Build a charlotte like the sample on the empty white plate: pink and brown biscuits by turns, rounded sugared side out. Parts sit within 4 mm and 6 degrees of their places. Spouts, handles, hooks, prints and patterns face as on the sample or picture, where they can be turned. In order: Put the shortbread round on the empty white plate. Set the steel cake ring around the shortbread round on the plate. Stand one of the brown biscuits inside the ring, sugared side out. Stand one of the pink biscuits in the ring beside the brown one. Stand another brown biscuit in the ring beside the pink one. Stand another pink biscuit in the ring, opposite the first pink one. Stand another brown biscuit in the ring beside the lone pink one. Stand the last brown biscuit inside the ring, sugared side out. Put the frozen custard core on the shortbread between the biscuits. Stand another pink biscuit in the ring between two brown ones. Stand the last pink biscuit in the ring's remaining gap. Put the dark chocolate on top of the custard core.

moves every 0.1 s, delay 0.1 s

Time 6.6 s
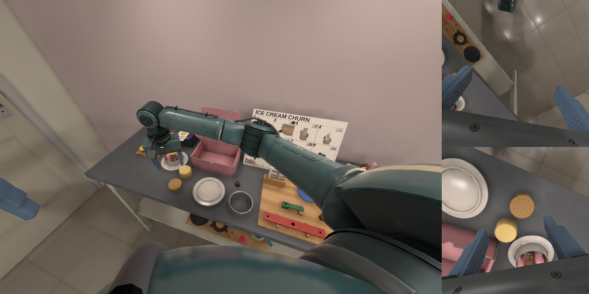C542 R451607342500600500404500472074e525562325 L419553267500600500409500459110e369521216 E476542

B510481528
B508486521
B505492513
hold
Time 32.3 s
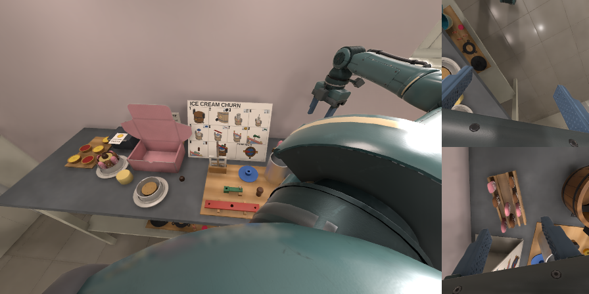C545 R598589379500600500527500404063e608534305 L411552239500600500427500431110e382520174 E457545

R500550500500500499465
R500544500
R500536500
R501522500e498505505
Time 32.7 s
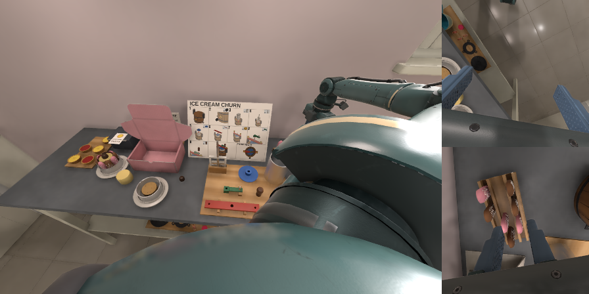C545 R597610379500600499527499404027e607535308 L411552239500600500427500431110e382520174 E457545

R500511500e500506500
R500504500e500501499
hold
hold
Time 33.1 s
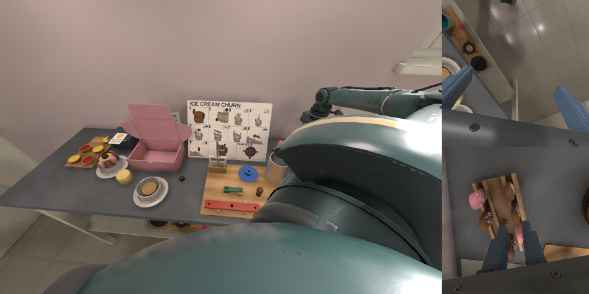C545 R598617379500600500527500404019e606536309 L411552239500600500427500431110e382520174 E457545

hold
R500505500
R500510499500501500500
R500517499
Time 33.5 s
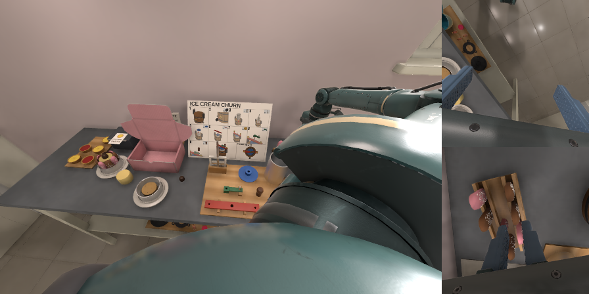C545 R598618379500600500527500404019e606536310 L411552239500600500427500431110e382520174 E457545

R500521500
R500521500
R500517500
R499511500
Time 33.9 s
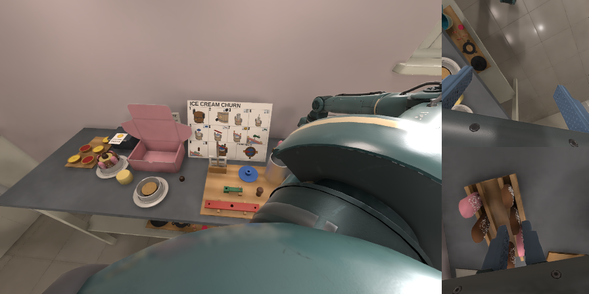C545 R598626378500600499526499403019e604537312 L411552239500600500427500431110e382520174 E457545

R500507500
hold
hold
R500500500501500500489
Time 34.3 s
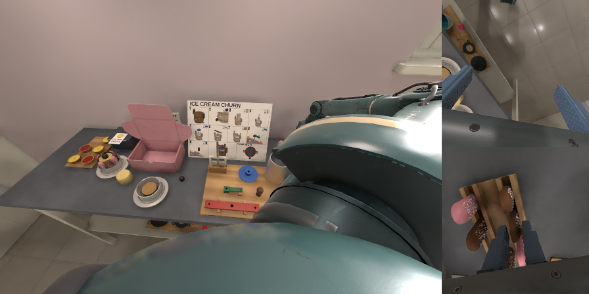C545 R598630379500600500526500403019e603538314 L411552239500600500427500431110e382520174 E457545

hold
hold
hold
hold
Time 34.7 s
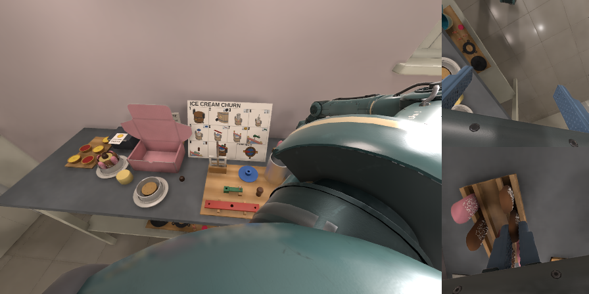C545 R598630379500600500526500403011e603538314 L411552239500600500427500431110e382520174 E457545

hold
R500495500
R500488500
R500474500
R497458499
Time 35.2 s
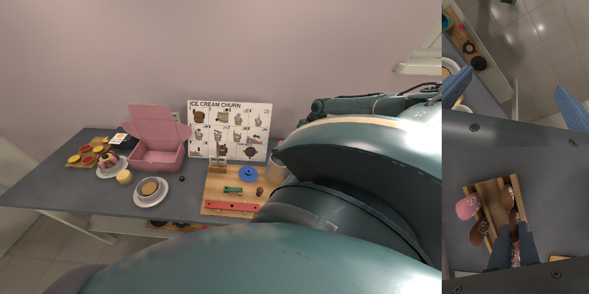C545 R598626378500600500526500403011e604537312 L411552239500600500427500431110e382520174 E457545

R489445496e510496481
R479439492499499501500
R466445488499497501500
R455455484499497500500
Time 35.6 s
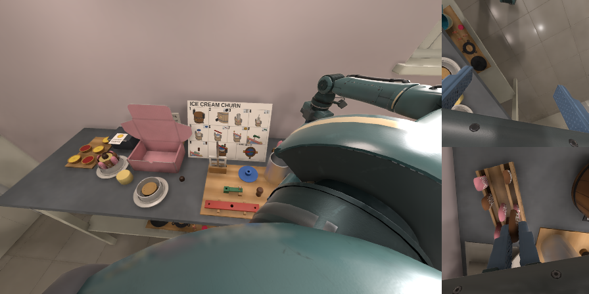C545 R591602376500600500527501404011e608535305 L411552239500600500427500431110e382520174 E457545

R449471482500497500500
R447486482500496500500
R446496482499496500500e496504510
R446500482499496500500
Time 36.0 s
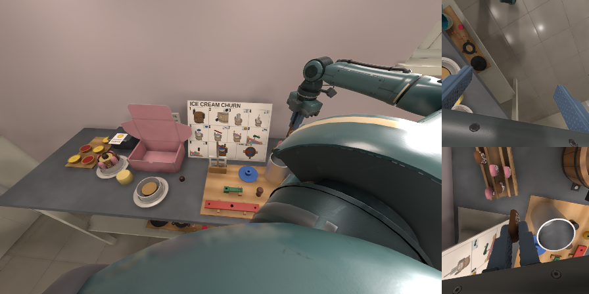C545 R569591368501600501532500405011e608533304 L411552239500600500427500431110e382520174 E457545

R446500482500496501500
R446500481500496501500
R447501481499496501500
R447501482499496500500
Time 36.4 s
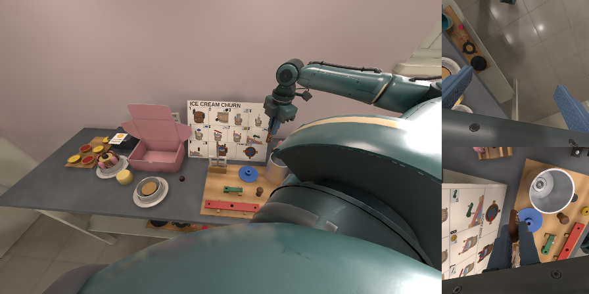C545 R546591360500600501538501407011e605535311 L411552239500600500427500431110e382520174 E457545

R447500482500496500500
R447500482500497501500
R448500481500497501500
R448500482500496500500
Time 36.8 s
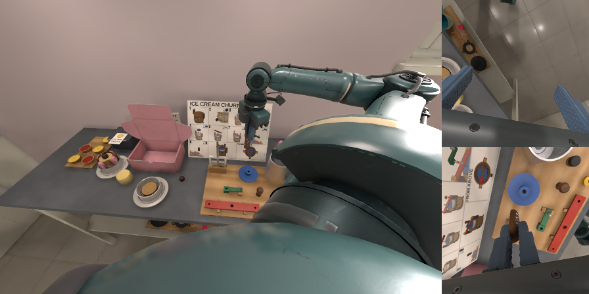C545 R522591352500600500543500410011e595537325 L411552239500600500427500431110e382520174 E457545

R447500482500496500500
R447500482500496500500e454505532
R447500481500496501500e452504527
R447499481500497501500e447504524
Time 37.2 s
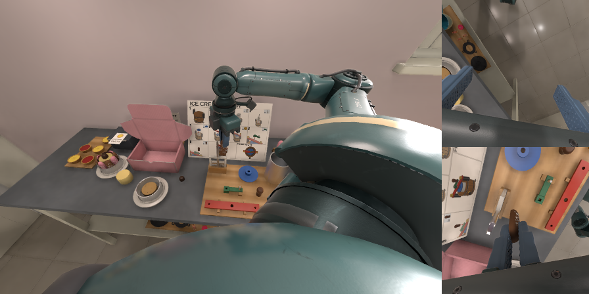C545 R499591344501600501548500412011e576541340 L411552239500600500427500431110e382520174 E457545

R448501481499497500500e446505520
R447500482500496500500e442507515
R447502481500496501500e444506510
R447507481500496501500e444506505
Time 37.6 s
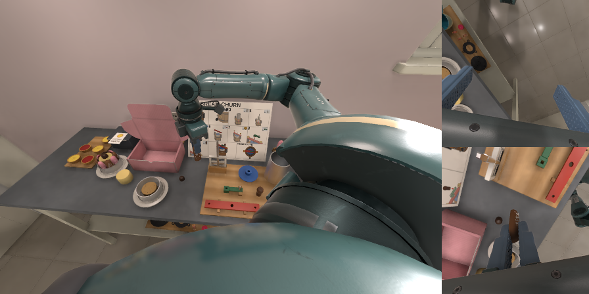C545 R476591335501600500553500415011e552544348 L411552239500600500427500431110e382520174 E457545

R447519482500496500500e446509501
R447530482500496500500
R448536482500496501500
R450535482500496501500
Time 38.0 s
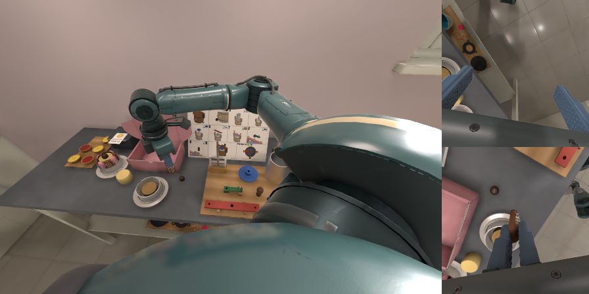C545 R453600327501600500558499418011e527547349 L411552239500600500427500431110e382520174 E457545

R454525483500497501500
R461513486500497501500
R475504492
R488501496
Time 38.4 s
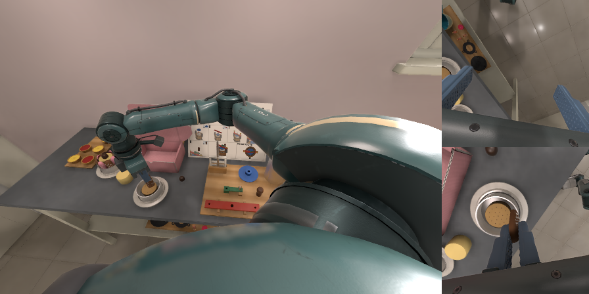C545 R434609320500600500562499421011e507553342 L411552239500600500427500431110e382520174 E457545

R496500499
hold
hold
R499505501
